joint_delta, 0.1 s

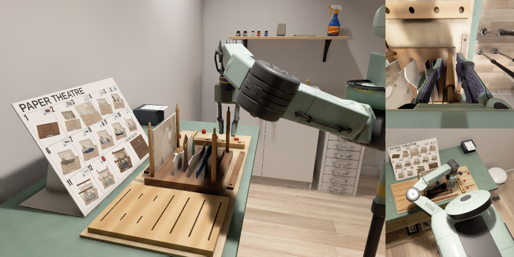R joints -48 107 72 119 66 96 15, 601 -105 933, 0 0 -100, -100 1 0, 28. Torso joints 589. Base. Camera 466 799 1229, 26 -92 -31, -96 -27 0

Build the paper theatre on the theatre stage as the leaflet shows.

R500501499499499501500500 B500500500
